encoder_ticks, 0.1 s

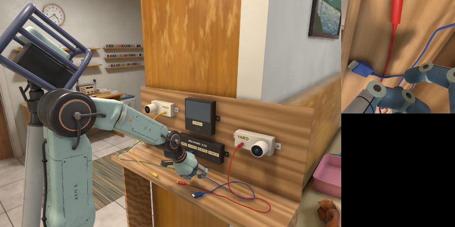R joints 2 -15 126 -7 21 11, 457 -31 898, 57 -7 -82, 81 -11 57, 27, tips 0 29 102, 15 9 132, -16 9 133. Torso joints 53. Base. Camera -190 -503 1393, 71 66 -27, 68 -74 -3
2076,1877,3479,1973,2287,2173,27,0,29,102,15,9,132,-16,9,133,53,0,0,2048

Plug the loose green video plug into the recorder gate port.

1980,1895,3460,1691,2337,2570,27,0,28,102,15,9,132,-16,9,133,53,0,0,2048
